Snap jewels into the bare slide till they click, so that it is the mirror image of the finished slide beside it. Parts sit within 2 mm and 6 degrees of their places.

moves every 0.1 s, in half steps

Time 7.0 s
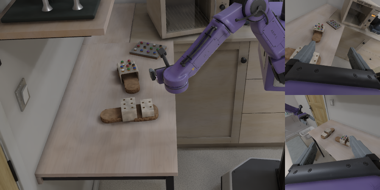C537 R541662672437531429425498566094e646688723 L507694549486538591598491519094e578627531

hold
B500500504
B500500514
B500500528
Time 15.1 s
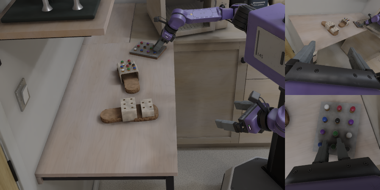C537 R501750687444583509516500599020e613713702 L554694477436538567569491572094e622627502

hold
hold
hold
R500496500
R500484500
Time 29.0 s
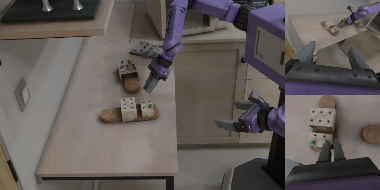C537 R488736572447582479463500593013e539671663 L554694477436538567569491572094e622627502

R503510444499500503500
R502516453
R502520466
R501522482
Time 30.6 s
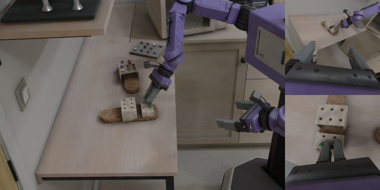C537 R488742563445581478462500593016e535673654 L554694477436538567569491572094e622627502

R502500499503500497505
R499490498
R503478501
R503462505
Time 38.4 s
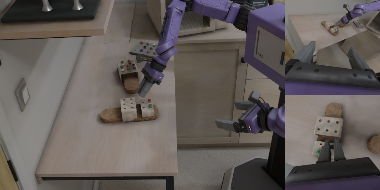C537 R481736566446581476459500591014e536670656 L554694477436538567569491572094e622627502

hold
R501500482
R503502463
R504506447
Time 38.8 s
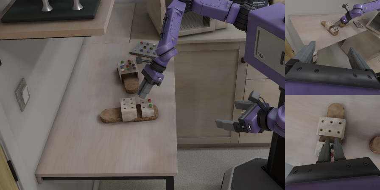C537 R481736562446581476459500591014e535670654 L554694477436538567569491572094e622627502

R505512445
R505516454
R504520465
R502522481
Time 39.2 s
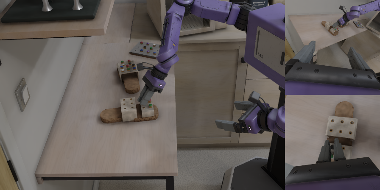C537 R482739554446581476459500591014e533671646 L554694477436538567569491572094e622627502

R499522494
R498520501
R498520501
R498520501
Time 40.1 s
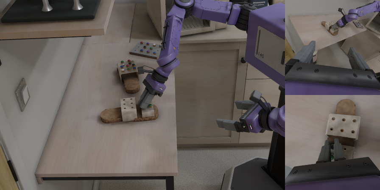C537 R482742554445580476459500591014e533673644 L554694477436538567569492572094e622627502

R502502499501500497510
R502500499501500497505
hold
hold
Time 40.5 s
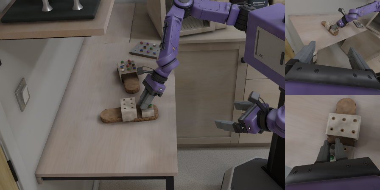C537 R482742553446581476459500591019e533672644 L553694477436538567569491572094e622627502

R503492501
R501480502
R500466504
R500464529500504500500
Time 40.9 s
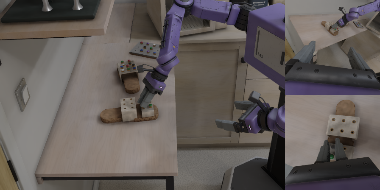C537 R482739554446581476459500591019e533671645 L554694477436538567569491572094e622627502

R501470559500508500507
R501482597500512500500
R499488617500514500500
R500494632500516500500
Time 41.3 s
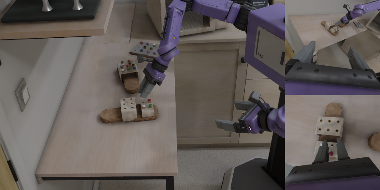C537 R482735567445581479464500593026e536669657 L554694477436538567569491571094e622627502

R500496637502518499500
R500500639502518499500
R502500638502518499500
R502502638502516499500
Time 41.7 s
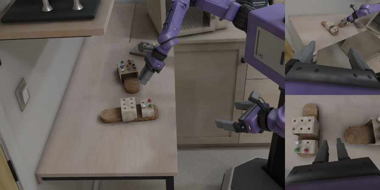C537 R482734591443581485474500597026e545672675 L554694477436538567569491571094e622627502

R500504639500516500500
R500506639501516497500
R500508641501518497500
R500506639502518499500
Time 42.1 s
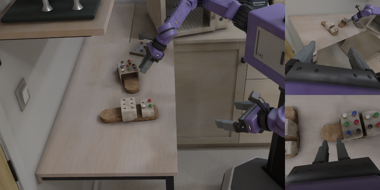C537 R483735612442581489482501598026e558682692 L554694477436538567569491571094e622627502

R501510641502518499500
R501510641502518499500
R500510641502518499500
R501510641502518499500e583562527
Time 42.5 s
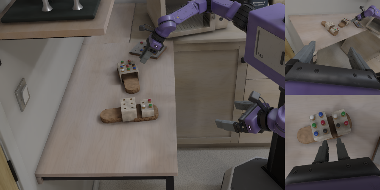C537 R483736639442581496494501600026e574696701 L554694477436538567569491571094e622627502

R501512641502518499500e578548521
R501514641502518499500
R500516641502518499500
R500516641500518500500
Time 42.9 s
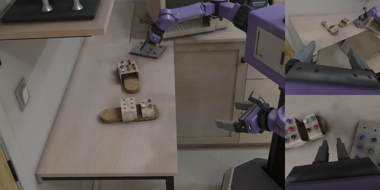C537 R483739663442582502504500600026e587704704 L554694477436538567569491571094e623627502

R500518639500518500500
R503520629500516500500
R502520618503514501500
R502520594503512501500
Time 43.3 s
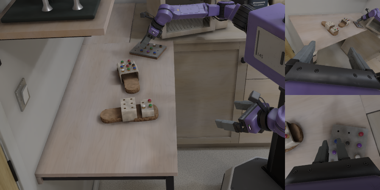C537 R483742686443582507514501599026e595708704 L554694477436538567569491571094e623627502

R501516572503510501500
R501510539
hold
hold
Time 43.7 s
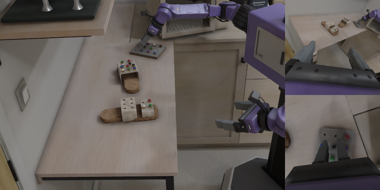C537 R484744696443581510518500598026e597709704 L554694477436538567569491572094e623627502

R500500500
hold
R500502500
R500514500
R500528500
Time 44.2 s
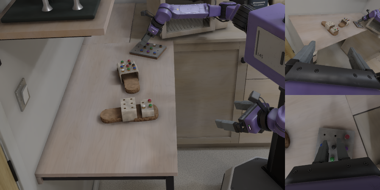C537 R484745696443581511518500598026e597710704 L554694477436538567569491572094e623627502

R500534500
R500528500
hold
R502506499
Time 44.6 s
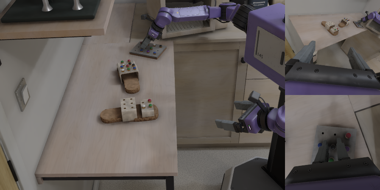C537 R483750696443581511518500598026e598711704 L554694477436538567569491572094e623627502

hold
R502500499499500498474
hold
hold
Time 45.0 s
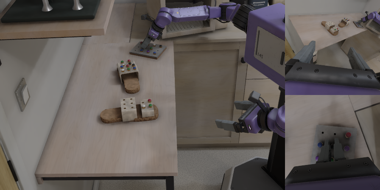C537 R484750696443582511518500598014e598710704 L554694477436538567569491572094e623627502

hold
R500496500
R499484498
R500470496
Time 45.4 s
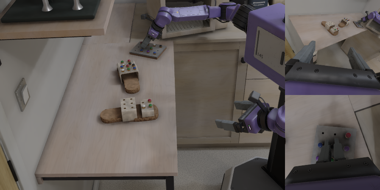C537 R484749696443582510518500598014e597710704 L554694477436538567569491572094e623627502

R500460476500496500500
R499458450501492502500
R497462418500488500500
R498464395500486500500
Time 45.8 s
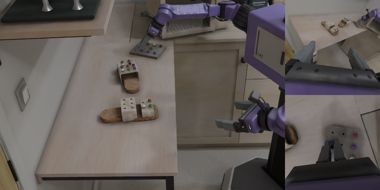C537 R483742686443582508513500599014e596708704 L554694477436538567569491572094e623627502

R497470380500484500500
R497474376500484500500
R496480374500484500500
R497482371497484499500
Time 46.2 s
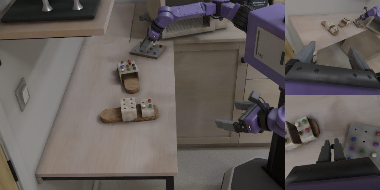C537 R483737665442582503504499600014e588704704 L554694477436538567569491572094e623627502

R497484371498482501500
R499486370498482501500
R497490371500482500500
R497490369500484500500
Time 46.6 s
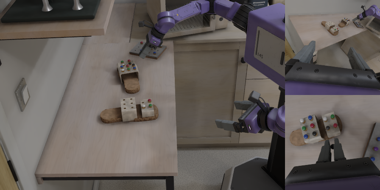C537 R482735642442582497494500600014e577697702 L554694477436538567569491572094e623627502

R497492371500484500500
R499494370498484501500
R499494370498482501500
R497496371497482499500
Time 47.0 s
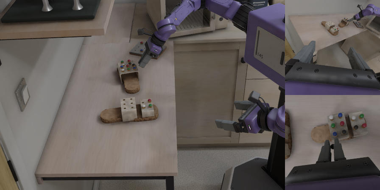C537 R482734619442581491484500599014e562685695 L554694477436538567569491572094e623627502

R497498371499482498500
R497500371500482500500
R497500369500482500500
R497500371498484501500e436466410
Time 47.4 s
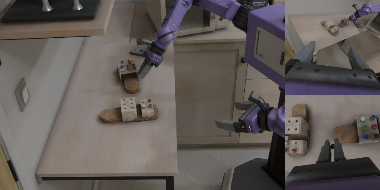C537 R481734597444582486474499597014e549674681 L554694477436538567569491572094e623627502

R497502376498484501500
R499506388498486501500
R499506408498488501500
R499506432498490501500
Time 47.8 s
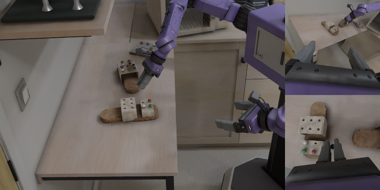C537 R481735580445582482467499594014e540670666 L554694477436538567569491572094e623627502

R499504461
R499502483
hold
hold
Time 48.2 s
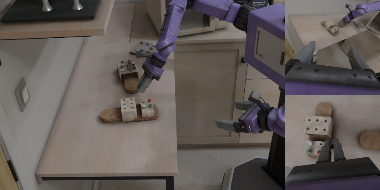C537 R481736574446581479465500594014e538670662 L554694477436538567569491572094e623627502

hold
R501500482
R501502464
R502506446
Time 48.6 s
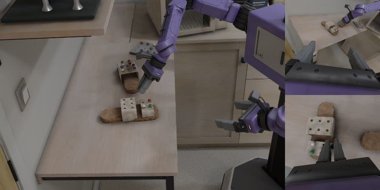C537 R481736571446581479465500594014e538670660 L554694477436538567569491572094e623627502

R501510445
R500516453
R502520466
R502522481
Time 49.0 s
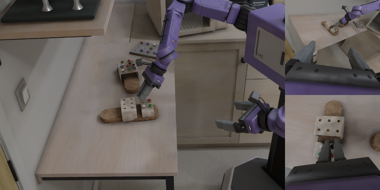C537 R481739563446581480465500594014e535670652 L554694477436538567569491572094e623627502

R501522493
R500522500
R499520503
R496520502
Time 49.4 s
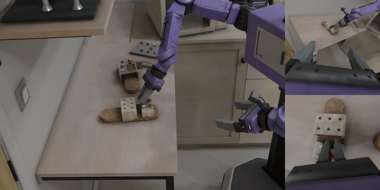C537 R481741562445581479465500594014e534671650 L554694477436538567569491572094e623627502

R496524502
R495524503501500497500
hold
hold
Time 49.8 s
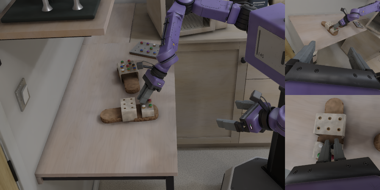C537 R481742563445581479464500593014e534672650 L554694477436538567569492572094e622627502

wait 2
R498512501
R500502500501500497510
R500500500501500497505
R500496500
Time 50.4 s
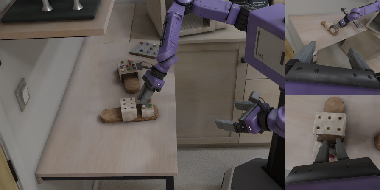C537 R481742562446582479464500593019e534672650 L553694477436538567569491572094e623627502

hold
R504492500
R502480499
R500466504
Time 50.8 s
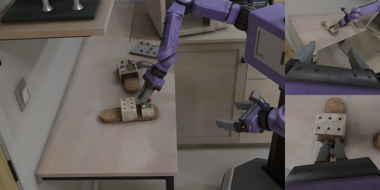C537 R482741562446581479464500593019e534671651 L554694477436538567569491572094e623627502

R502462528500504500500
R507470558500508500507
R512482592500512500500
R515490617500514500500
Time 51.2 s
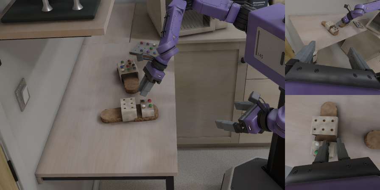C537 R482735568445581481467500594026e537669658 L554694477436538567569491571094e623627502

R516494629500514500500
R517498636502516499500
R517500636502516499500
R518504635502518499500
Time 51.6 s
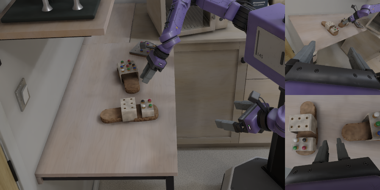C537 R485734593444581486476500597026e547672677 L554694477436538567569491571094e623627502

R518506635500516500500
R518508637500516500500
R518508637502516499500
R518510637502518499500
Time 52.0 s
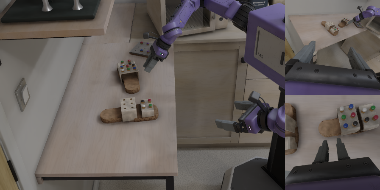C537 R488735617443581491486501599026e562685695 L554694477436538567569491571094e623627502

R517512636502518499500
R518514637502518499500e610590542
R518514637502516499500e608576529
R518516639502516499500
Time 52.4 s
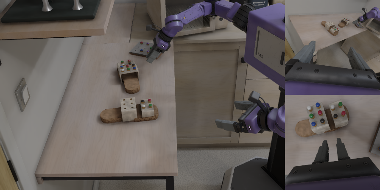C537 R492737640442582497495501600026e581701703 L554694477436538567569491571094e623627502

R516518638502516499500
R517520636502518499500
R516522629502518499500
R515524619502516499500
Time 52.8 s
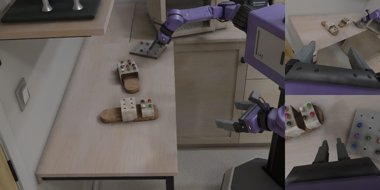C537 R495740664443582502505501600026e598710704 L554694477436538567569491571094e623627502

R512524596502512499500
R509520571502508499500
R505512540
hold
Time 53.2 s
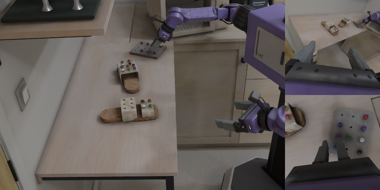C537 R496744678443582506511500599026e605713703 L554694477436538567569491571094e623627502

R502502504500502500500
hold
hold
R500514500
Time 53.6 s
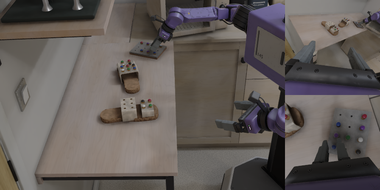C537 R497744678443582507511500599026e606713703 L554694477436538567569491572094e623627502

R500528500
R500534500
R500528500
hold
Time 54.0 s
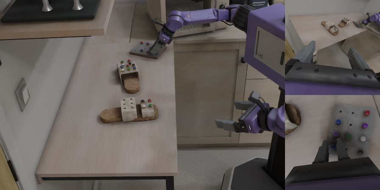C537 R496749678443582507511500599026e606714703 L554694477436538567569491572094e623627502

hold
hold
R502500499500500500474
hold
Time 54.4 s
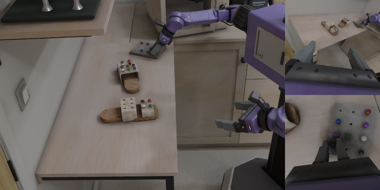C537 R497750678443582507511500599014e607714703 L554694477436538567569491572094e623627502

hold
R500500500
R500498500
R500484500
R498470496
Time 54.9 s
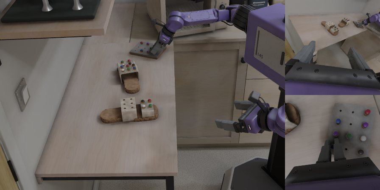C537 R497749678443582507512500599014e607714703 L554694477436538567569491572094e623627502

R494458478500496500500
R490454454501494502500
R484454423501490502500
R479456402500486500500
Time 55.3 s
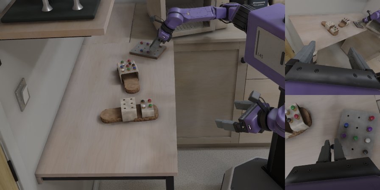C537 R495741670442581505508500600014e602711704 L554694477436538567569491572094e623627502

R476462387500484500500
R474468382500484500500
R474472378500484500500
R473474376498484501500
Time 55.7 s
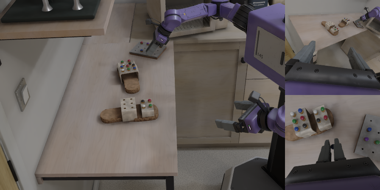C537 R490735649442582500498499600014e587704704 L554694477436538567569491572094e623627502

R475478375498484501500
R475482375498484501500
R475484375500484500500
R473486376500484500500
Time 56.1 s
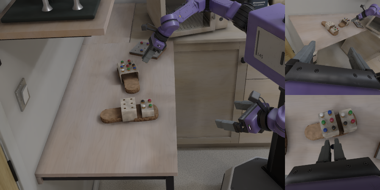C537 R486732627443582494489499599014e569692699 L554694477436538567569491572094e623627502

R472488374497484499500
R474490373497484499500
R474492373498482501500
R474492373498484501500
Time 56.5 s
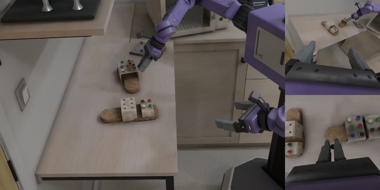C537 R481730605444582489479499598014e554676686 L554694477436538567569491572094e623627502

R474494373498484501500
R474494373498484501500
R474498373498482501500
R475500375498484501500
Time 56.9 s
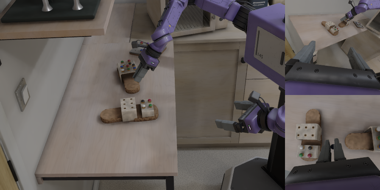C537 R477730586445582484472499596014e542668669 L554694477436538567569491572094e623627502

R476502381498484501500
R478504391498486501500
R480506410498488501500
R485506434498492501500
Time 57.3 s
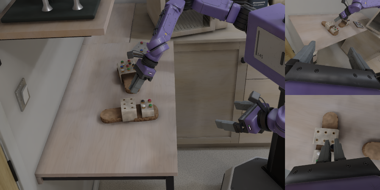C537 R473731565446582479463500593014e536667653 L554694477436538567569491572094e623627502

R489504463
R495502485
hold
hold
